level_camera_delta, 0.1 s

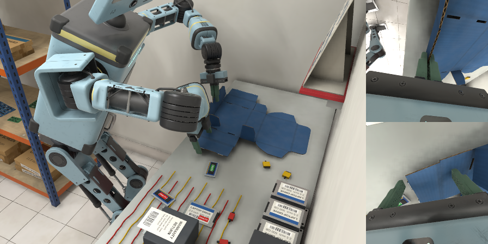R 76 765 984, 27 95 12, 39 -22 89, 100. L 140 727 1231, 11 93 -36, 88 -25 -39, 3. Base. Camera 806, 0 57 82, 100 1 0

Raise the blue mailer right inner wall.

R507497515504500498500 L500509500500500500498 B500500500
